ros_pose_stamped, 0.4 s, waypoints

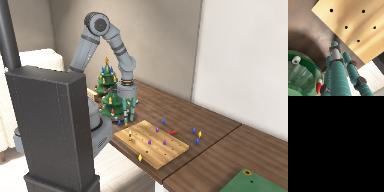R 365 -53 58, 0 1 -100, -48 -88 -1, 29. Base. Camera -592 -502 664, 85 32 -41, 36 -93 1
pose: {position: {x: 0.3651, y: -0.0530, z: 0.0582}, orientation: {x: -0.969, y: 0.246, z: 0.001, w: 0.003}}
gripper: {position: 0.0291}
base: {forward: 0.0000, left: 0.0000, turn_left: 0.000}

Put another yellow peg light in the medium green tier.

pose: {position: {x: 0.3657, y: -0.0524, z: 0.0244}, orientation: {x: -0.969, y: 0.245, z: 0.000, w: 0.003}}
